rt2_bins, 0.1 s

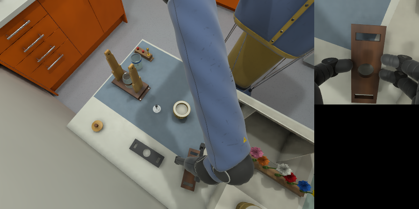R 812 215 48, 0 1 -100, -53 85 0, 48, tips 0 -36 161, 15 34 161, -15 34 161. Base. Camera 885 102 782, -18 -27 -94, -76 65 -4

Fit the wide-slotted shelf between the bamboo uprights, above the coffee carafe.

0 128 127 134 128 123 125 200 128 128 128 128 128 128 128 128 128 128 128 128
